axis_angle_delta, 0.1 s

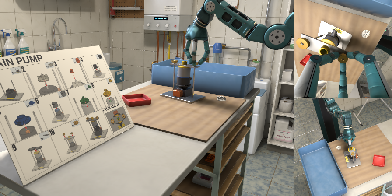R 601 162 178, 0 1 -100, -100 6 0, 26, tips 0 -21 152, 18 10 152, -19 11 153. Base. Camera -91 1160 371, 67 -68 -29, -71 -70 2

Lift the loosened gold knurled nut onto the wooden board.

position: -0.1 0.1 0.0; rotation: -0.01 0.01 -1.00 27.5; gripper: 3.0; thumb: 0.0 -0.2 0.0; index: 0.3 0.2 0.0; middle: -0.2 0.1 -0.1
base: 0.0 0.0 0.0
